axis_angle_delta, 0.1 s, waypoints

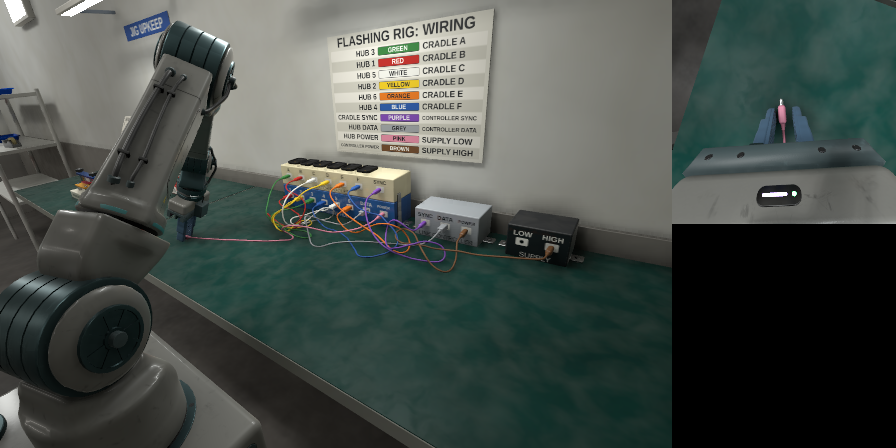R 401 474 15, -18 37 -91, 90 44 1, 24. Base. Camera 22 -413 382, 68 61 -40, 64 -77 -9

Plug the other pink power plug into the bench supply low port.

position: 0.0 0.0 0.0; gripper: 0.0
base: 0.0 0.0 0.0
